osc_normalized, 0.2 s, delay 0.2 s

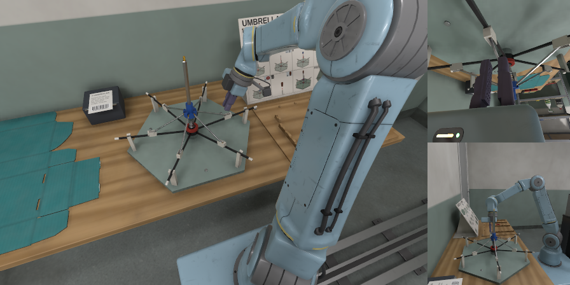R 485 -48 861, 2 36 -93, -100 9 1, 10. Base. Camera 14 159 1267, 63 -22 -75, -33 -95 0

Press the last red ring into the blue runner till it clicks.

[-0.032, -0.167, -0.019, -0.084, 0.046, -0.351, 0.72, 0.000, 0.000, 0.000]
